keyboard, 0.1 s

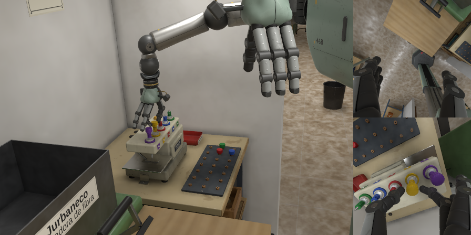R -130 565 1377, -1 100 -1, -63 -1 -78, 31, tips 0 -25 145, 23 93 137, 0 23 146, -23 90 139. L 139 179 624, 0 100 0, -16 0 99, 126, tips 0 76 145, 23 -74 147, 0 -74 147, -23 -74 147. Base. Camera 803, -3 37 93, 100 7 0

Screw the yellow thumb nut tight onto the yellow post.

R> q11 ring 0 2 -1
